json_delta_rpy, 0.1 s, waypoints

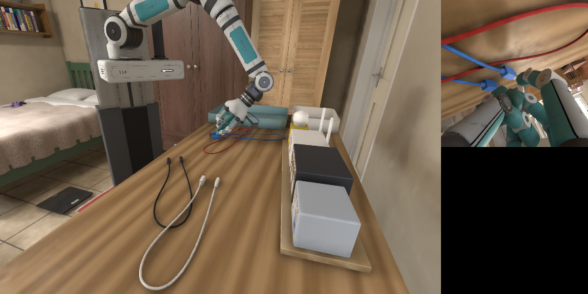R 427 224 881, -36 -57 -74, -40 -62 67, 17, tips 0 30 93, 17 -6 147, -1 -5 127, 7 -11 110, -17 -5 147. Base. Camera 1108 -239 1162, -75 52 -40, 57 82 1

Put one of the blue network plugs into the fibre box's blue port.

{"arm": {"position": {"x": -1.2, "y": -0.1, "z": -21.4}, "rotation": {"roll": 0.3, "pitch": 0.1, "yaw": 0.4}, "grip": 0.17, "thumb": {"thumb_x": 0.0, "thumb_y": -2.3, "thumb_z": 6.9}, "index": {"index_x": 0.4, "index_y": -0.5, "index_z": -0.4}, "middle": {"middle_x": -8.4, "middle_y": -7.1, "middle_z": -14.1}, "ring": {"ring_x": 5.1, "ring_y": -5.4, "ring_z": -15.0}, "little": {"little_x": -0.4, "little_y": -0.6, "little_z": -0.7}}, "base": {"forward": -0.4, "left": -0.9, "turn_left": 0.0}}
